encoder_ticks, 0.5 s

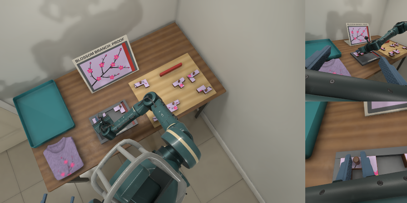R joints 63 16 -105 90 8 -76 -75, 534 -36 46, 79 -6 -62, -8 -100 0, 21. L joints -32 14 61 131 -59 84 -67, 261 326 287, 67 -74 -8, -74 -66 -11, 110. Torso joints 415. Base. Camera 37 -42 1349, 25 -23 -94, -67 -74 0
2765,2230,854,3073,2138,1188,1190,21,1683,2210,2738,3539,1381,3003,1288,110,415,0,0,2048

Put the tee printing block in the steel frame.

2807,2308,874,3207,2179,1082,1208,21,1683,2209,2737,3538,1380,3004,1286,110,416,0,0,2048
